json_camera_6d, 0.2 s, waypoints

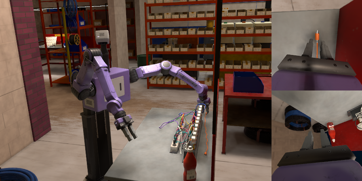R -18 257 1490, 49 82 -28, 74 -23 63, 27. L 568 172 2222, 24 88 40, 84 2 -54, 27. Base. Camera 859, -5 -96 -29
{"right": {"position": [-0.018, 0.257, 1.490], "rotation": [-0.457, 0.519, 0.722, 0.741, -0.227, 0.632], "gripper": 0.027}, "left": {"position": [0.568, 0.172, 2.222], "rotation": [0.491, -0.466, 0.736, 0.839, 0.025, -0.544], "gripper": 0.027}, "base": [0.000, 0.000, 0.000]}

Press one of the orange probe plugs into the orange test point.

{"right": {"position": [-0.018, 0.257, 1.491], "rotation": [-0.458, 0.519, 0.722, 0.741, -0.227, 0.632], "gripper": 0.027}, "left": {"position": [0.572, 0.163, 2.225], "rotation": [0.446, -0.631, 0.635, 0.845, 0.061, -0.532], "gripper": 0.027}, "base": [0.000, 0.000, 0.000]}
